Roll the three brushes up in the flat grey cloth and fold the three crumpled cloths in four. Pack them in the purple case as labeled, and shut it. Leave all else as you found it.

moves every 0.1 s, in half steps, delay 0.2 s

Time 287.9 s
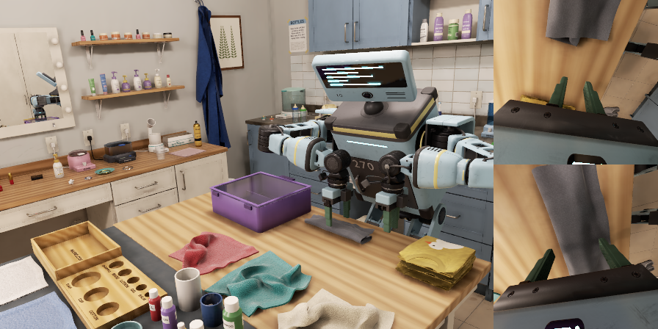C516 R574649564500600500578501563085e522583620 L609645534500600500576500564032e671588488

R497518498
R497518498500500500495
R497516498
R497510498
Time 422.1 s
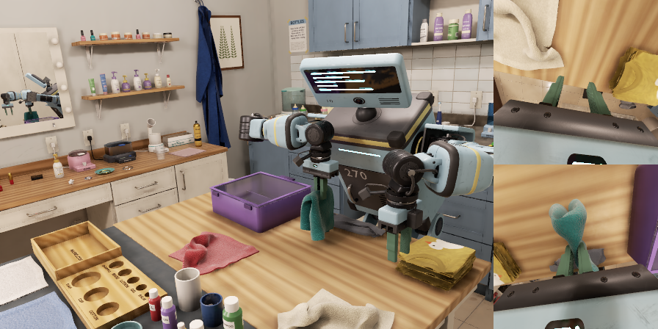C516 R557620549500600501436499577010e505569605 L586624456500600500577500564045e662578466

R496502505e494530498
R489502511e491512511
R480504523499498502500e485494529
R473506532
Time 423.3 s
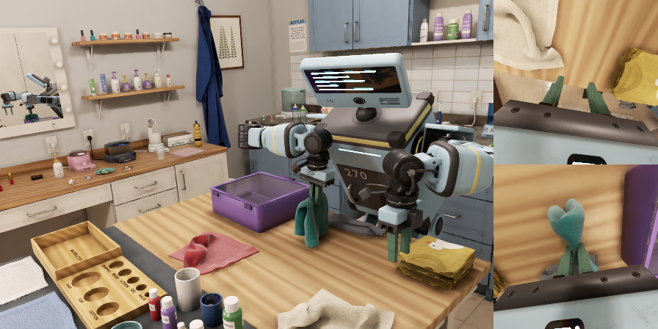C516 R554627553493599508436490576010e504576604 L586624456500600500577500564045e662578466

R526532470510500510500
R526532470510498510500
R527530468511498509500e550500448
R527530468511500509500e555494449
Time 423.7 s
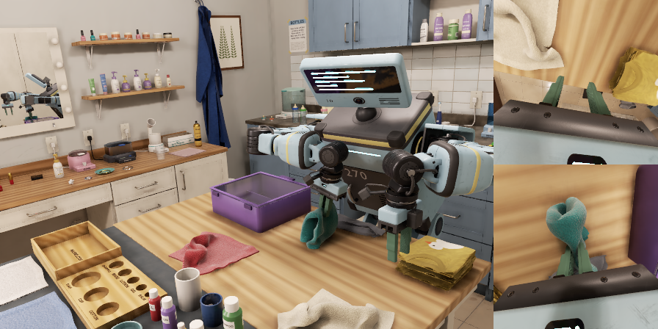C516 R559634546486598516437479575010e512578592 L586624456500600500577500564045e662578466

R527530468510500510500
R527532468510500510500
R525526471510500510500
R520520477508500506500e542524469
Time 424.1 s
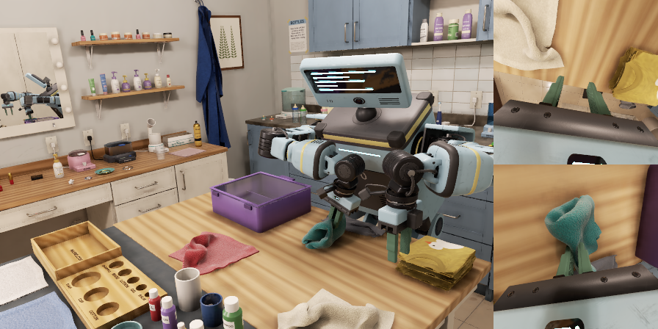C516 R566642538479595525439467572010e526580578 L586624456500600500577500564045e662578466

R514512485505500504500e522524484
Re511512493
hold
hold
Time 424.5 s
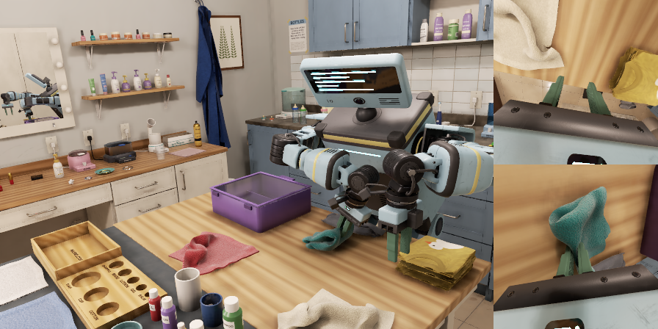C516 R570646534475592530441461571010e532584574 L586624456500600500577500564045e662578466

hold
hold
R503510490498500499500
R507520478495500496500e505524496
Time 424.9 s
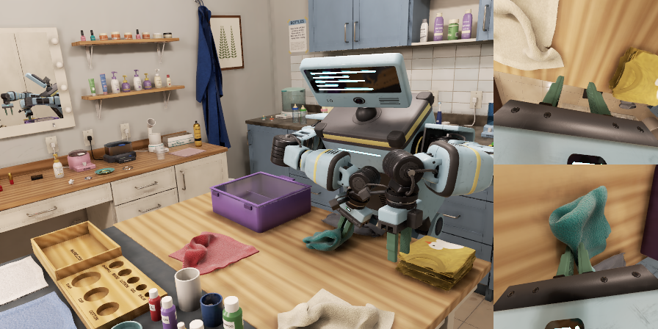C516 R570646534475592529441461571010e532584574 L586624456500600500577500564045e662578466

R508526473494500495500e506532495
R508522476495500494500e505532496
R507514485e503522500
R502506494498500499500
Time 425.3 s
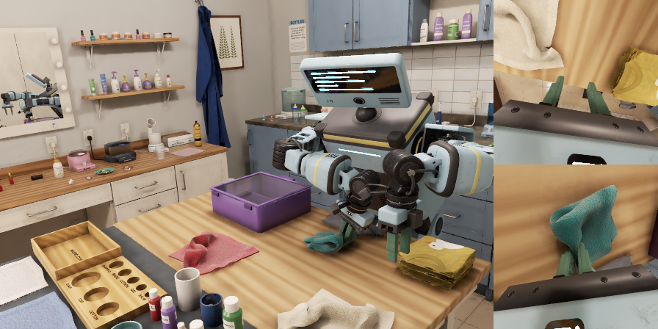C516 R571649530477594527440465572010e533588573 L586624456500600500577500564045e662578466

hold
hold
R501488498497500498525
R505474494492500497535
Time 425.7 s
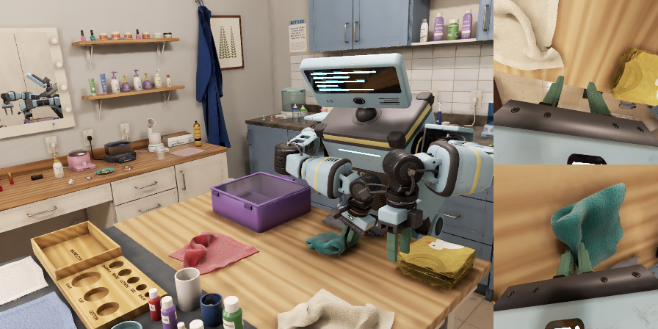C516 R572651528479594525439467572010e534591573 L586624456500600500577500564045e662578466

R507458491491500493500e489466507
R509452489489502491500e492450507
R506454489488512493500
R503462490488522493500
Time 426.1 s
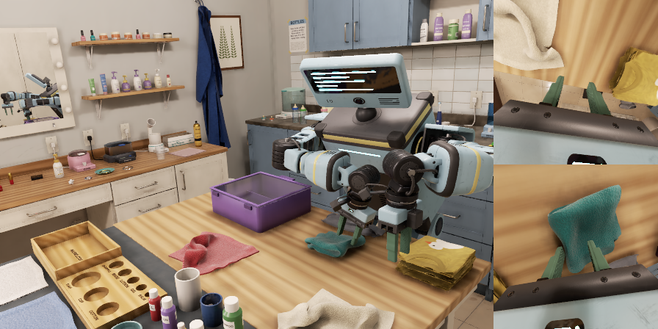C516 R573645527483596520438473574045e532587574 L586624456500600500577500564045e662578466

R499470492486528492500
R497472490486532492500
R496474492486532492500
R497474490485530493500
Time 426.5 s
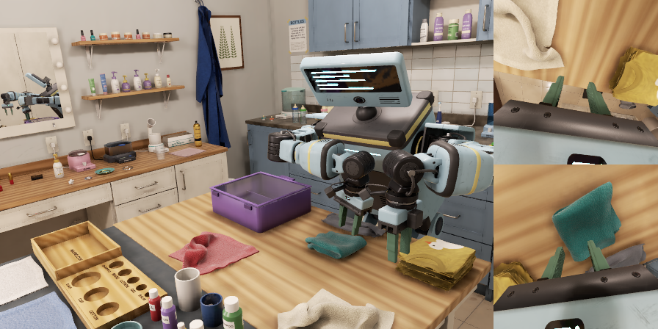C516 R573636524492599512453486587045e528580577 L586624456500600500577500564045e662577466

R497476490486530495500
R496478492488532493500
R493480492489532494500
R492484494494532498500
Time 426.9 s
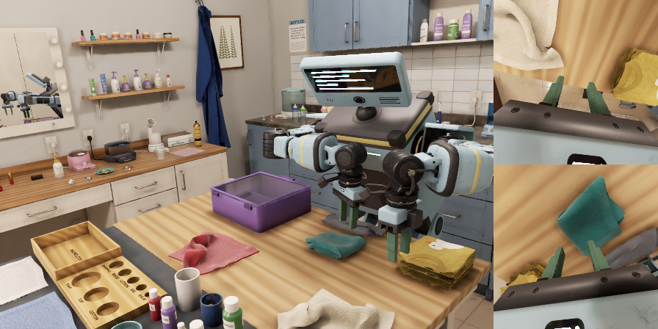C516 R573631522498600503472496596045e525579580 L586624456500600500577500564045e662577466

R495488494498534499500
R494492495500534500500
R491494495500534500500
R491496495500534500500
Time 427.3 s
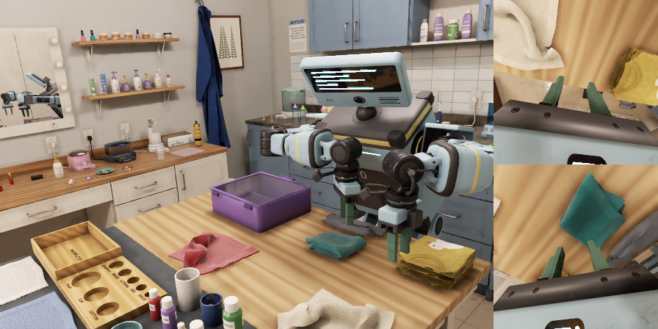C516 R571628521500600500496500600045e523577582 L586624456500600500577500564045e662577466

R492496497500536500500
R492496497500536500500
R491496495500534500500
R491496495500534500500
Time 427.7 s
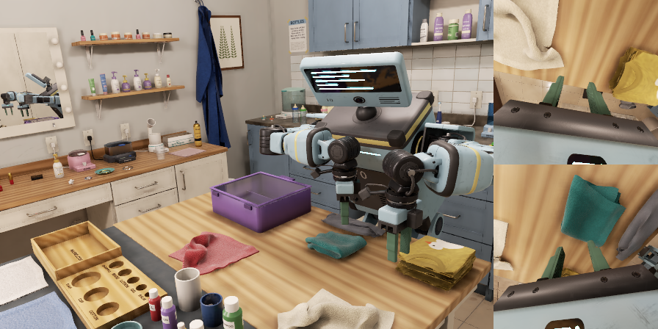C516 R569627520500600500526500597045e522576582 L586624456500600500577500564045e662577466

R492496497500534500500
R494496495500534500500
R494496495500534500500
R492496497500534500500e500488503 Le500502500
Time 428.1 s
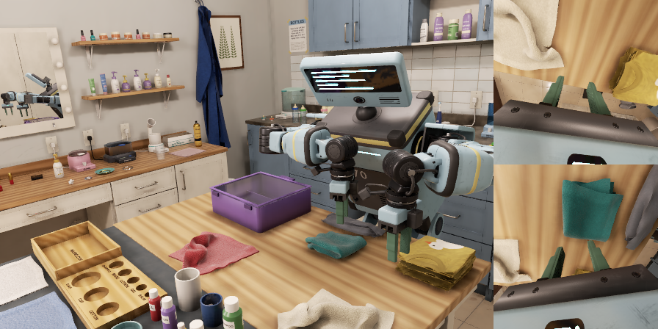C516 R567626519500600500550500587045e522575582 L586624456500600500577500564045e662577466

R491496495500536500500
R491496495500534500500
R495496496500528500500
R496498499500520500500
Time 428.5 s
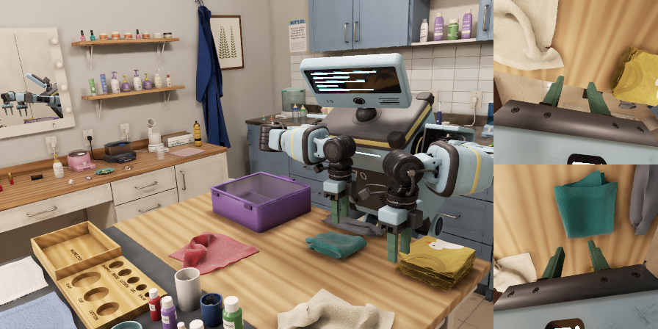C516 R566625518500600499568500573045e522574583 L586624456500600500577500564045e662578466

hold
R498500499
hold
hold
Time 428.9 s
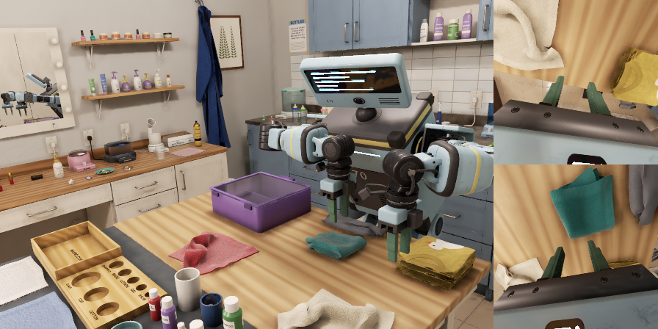C516 R565625518500600499576500565045e522573583 L586624456500600500577500564045e662578466

hold
R499500502 L499500502
R499500504 L498500503 B500501500
R498500506 L496500505 B500503500
R495500506 L494500508 B501505500
R493500509 L494500511 B501507500
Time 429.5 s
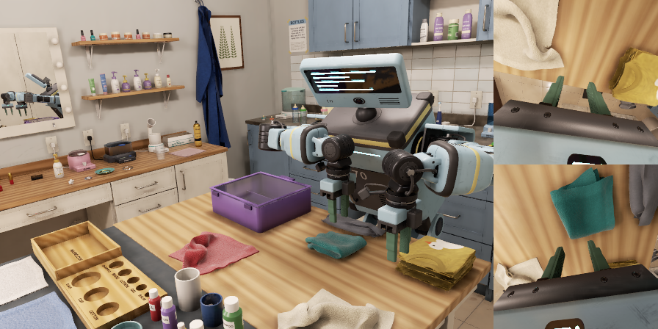C516 R565625518500600499576500565045e522573583 L585624456500600500577500564045e662578466

R490500513 L490502513 B501508500
R489500517 L491502515 B501509500
R488500519 L488500519 B501511500
R487500520 L487500520 B501512500
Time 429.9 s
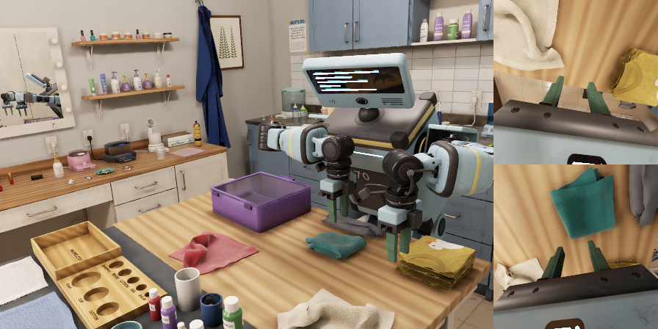C516 R565625518500600499576500565045e521573583 L585624456500600500577500564045e662577464

R487500520 L487500520 B502513500
R484500523 L484500523 B502514500
R482500524 L483500525 B502515500
R483500525 L483500525 B502516500
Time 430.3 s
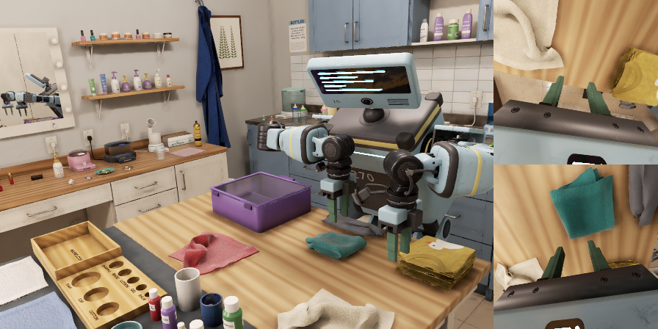C516 R565625518500600499576500565045e520573582 L586624456500600500577500564045e663577460

R484500528 L482500527 B502516500
R481500528 L481500528 B502516500
R481500528 L481500528 B502516500
R482500527 L481500528e483490502 B502516500
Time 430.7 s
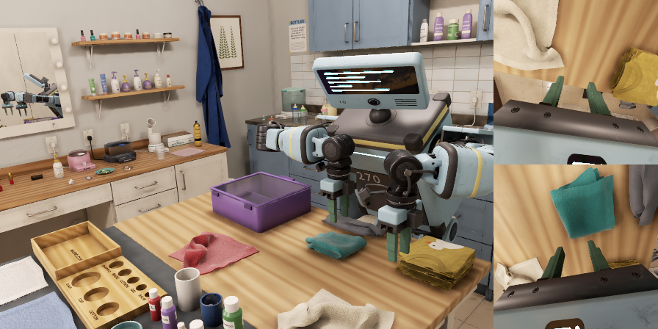C516 R565625518500600499576500565045e519573581 L585624456500600500577500564045e663577454

R482500527 L482500527 B502516500
R482500527 L483498525 B502516500
R482502527 L485502526 B502516500
R483500525 L483500525 B502515500
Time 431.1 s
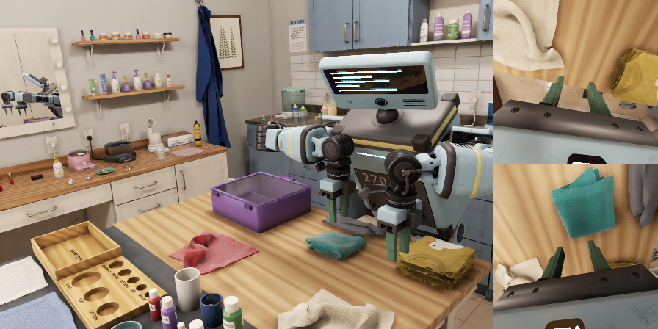C516 R565625518500600499576500565045e519573581 L585624456500600500577500564045e662575449

R484500523 L484500523 B501514500
R486500522 L486500522 B501513499
R487500520 L487500520 B501512500
R488500519 L488500519 B502511500
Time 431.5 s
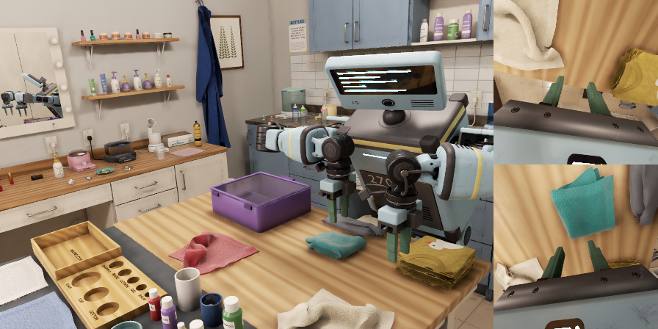C516 R565625518500600499576500565045e519573581 L585624456500600500577500564045e662575443

R489500517 L491500515 B502509500
R492500514 L490500513 B501508500
R493500509 L491500511 B500506500
R495500509 L495498509 B500505500
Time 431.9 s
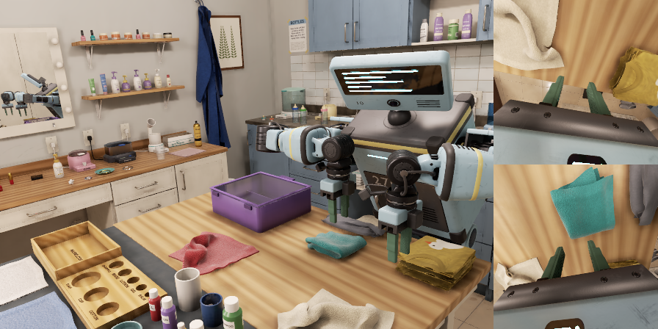C516 R565625518500600499576500565045e520574581 L585624456500600500577500564045e661575439

L498498506
R498500503 L498500503 B501502500
hold
hold
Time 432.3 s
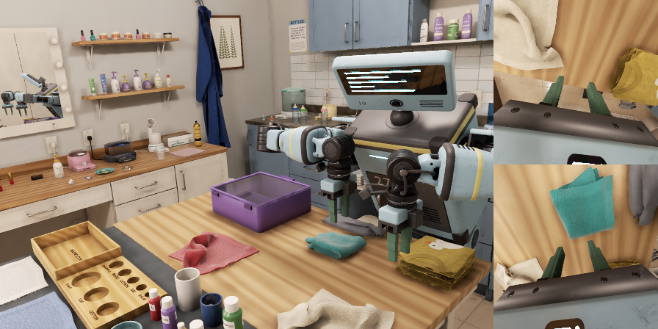C516 R565625518500600499576500565045e520574582 L586624456500600500577500564045e661575438

hold
hold
R493506487 L497506498500498500500
R488512470498498499500 L493512492500496500500
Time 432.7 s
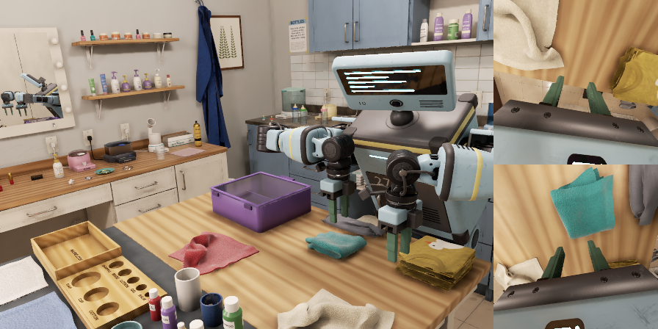C516 R565625518500600499576500565045e520574581 L585624456500600500577500564045e661575438

R481518453497496498500 L488520486500492500500
R475524440495496496500 L485526483500490500500
R472526435495496496500 L484528485500490500500
R472526435496496495500 L484528485500490500500
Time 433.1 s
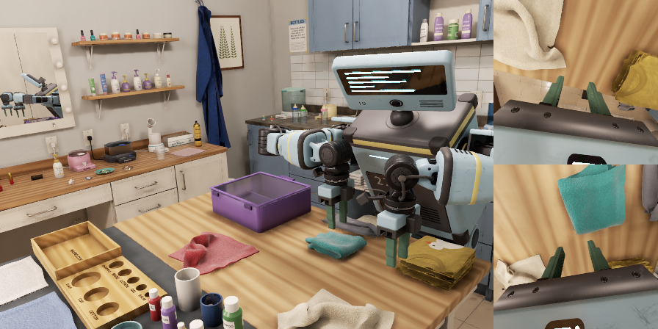C516 R562628511502600498575500566045e521576579 L584627454500600500574500567045e660576438

R470524434495498496500 L483528482500488500500
R473524434495498496500 L483528482500488500500
R473524434495496496500 L485526483500490500500
R472526435495496496500 L485526483500490500500
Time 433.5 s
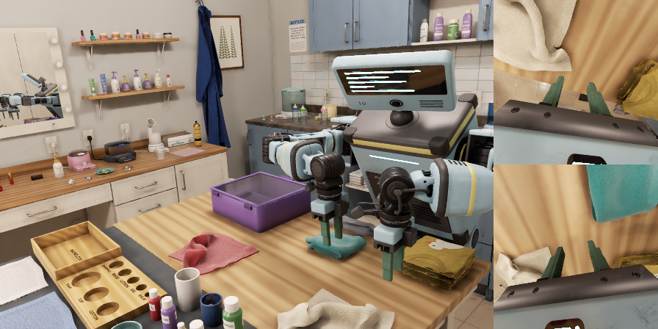C516 R555633496505600495574499568045e524581572 L580633451500600500568500573045e657579438

R472526435495496496500 L483528482500488500500
R473524434494496498500 L483528482500488500500
R473524434494496498500 L485528483500490500500
R473524436495498496500 L484524485499490502500
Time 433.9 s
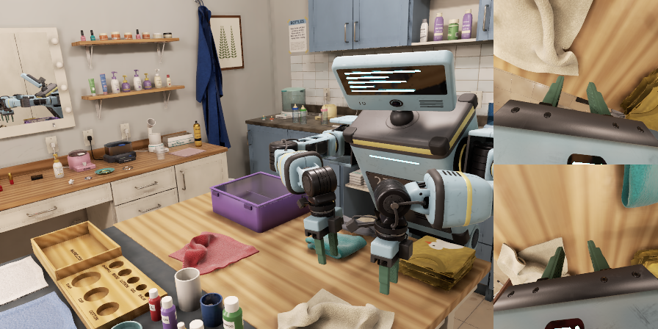C516 R548639480508599492571499570045e531587561 L576640446501600500561499579045e653583439

R478520447497498498500 L487520487499492502500e490502503
R485514461496498499500 L492516491500494500500
R493506479 L496508495
hold
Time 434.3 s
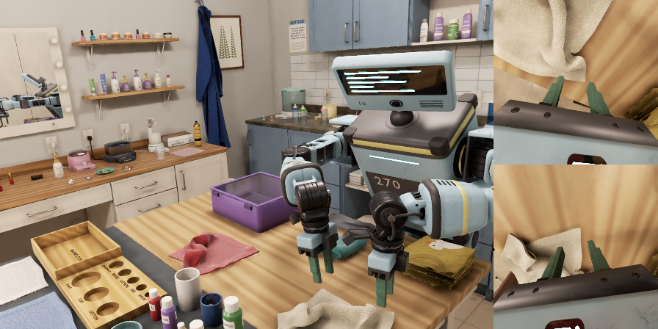C516 R544643470511599491570499572045e539589554 L574644444500600500557500582045e651584439

R499500502500500500500
hold
R500500500
hold
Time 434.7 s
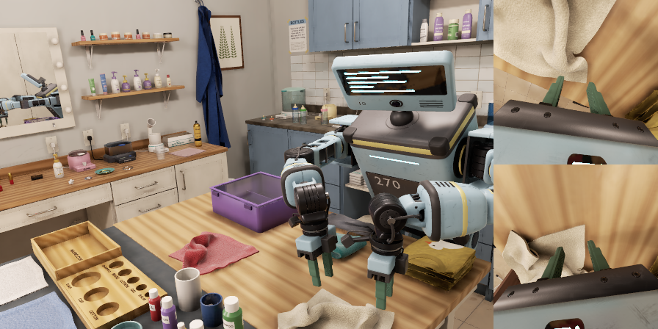C516 R543644469511599490570500572045e541590552 L573645444500600500556500583045e651584440

hold
R498518499502500501500 L500518500
R496536499505500504497 L503536500500500500497
R496546499505500506500 L504546498
R496540499504500505500 L504540498
R497524500 L503526500
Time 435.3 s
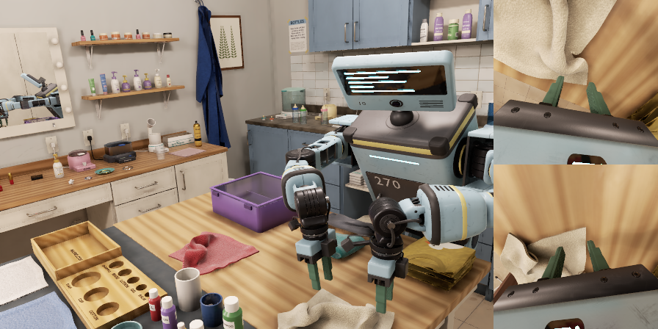C516 R543648469510599491570500572042e542592550 L574649444500600500556500583044e651586440

R500508500 L502508501
hold
hold
hold
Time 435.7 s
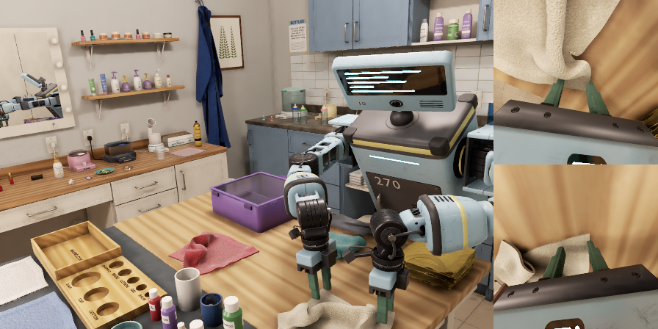C516 R542653468508599493570500572042e544594549 L574654443500600500556500583042e651589439

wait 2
R500504500 L500504500
R500506500 L500506500
R501508498 L500508500
R501506498 L500506500
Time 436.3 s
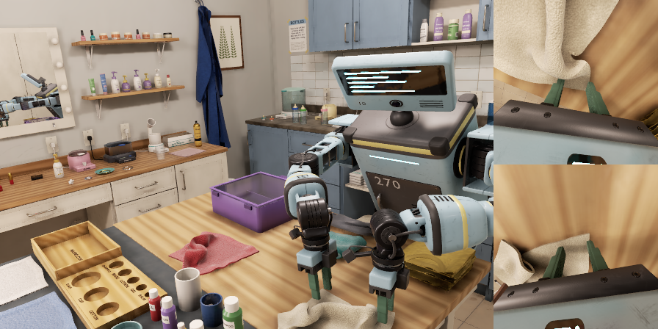C516 R542653468507599493570500572042e544594549 L574655443500600500556500583042e651589439

R500508500 L500506500
R500508500 L500506500
R500508500500500500497 L500506500
R500508500502500501490 L500506500
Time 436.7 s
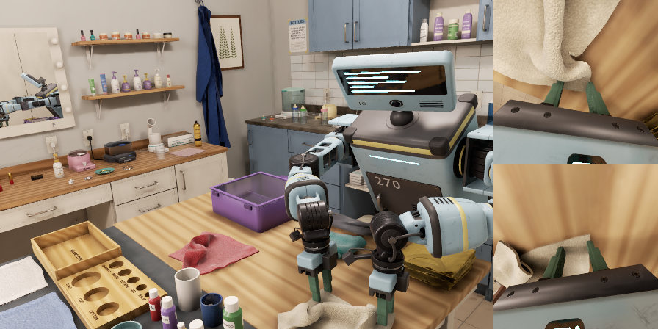C516 R543655468507599493570500572042e544595549 L574656443500600500556500583042e651590439

R500508500502500501505 L498508499
R500506500500500500509 L498508499
hold
R500508500501500498491 L500508500500500500493
